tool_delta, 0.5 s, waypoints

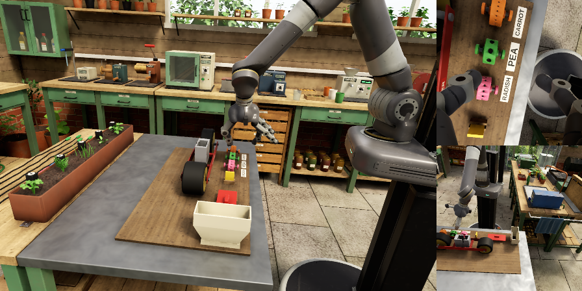R 118 369 1000, 8 94 32, 99 -10 5, 74, tips 0 -50 176, 30 125 157, 0 47 178, -30 125 157. Camera 500, 2 37 93, 100 -6 0

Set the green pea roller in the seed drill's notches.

R504476530520506518499t500500500m500500500
